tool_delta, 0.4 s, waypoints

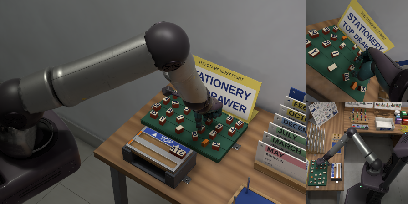R 133 1046 1057, 0 100 0, 45 0 89, 16, tips 15 25 124, 15 68 125, 7 43 74, -10 41 66, -21 39 59. Base. Camera 1087, -2 67 74, 100 3 0

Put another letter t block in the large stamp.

R502499517500500500499t500500500i500500500m500500500l500500500 B500500500
